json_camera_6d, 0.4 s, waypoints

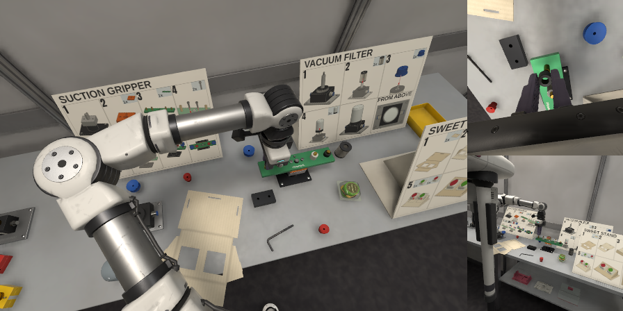R 98 18 593, 3 50 87, -21 -85 49, 19. Base. Camera 655, -4 -49 -87
{"arm": {"position": [0.098, 0.018, 0.593], "rotation": [-0.977, 0.196, -0.079, -0.209, -0.845, 0.492], "gripper": 0.019}, "base": [0.000, 0.000, 0.000]}

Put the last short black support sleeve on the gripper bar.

{"arm": {"position": [0.096, 0.019, 0.600], "rotation": [-0.977, 0.196, -0.078, -0.209, -0.845, 0.491], "gripper": 0.000}, "base": [0.000, 0.000, 0.000]}
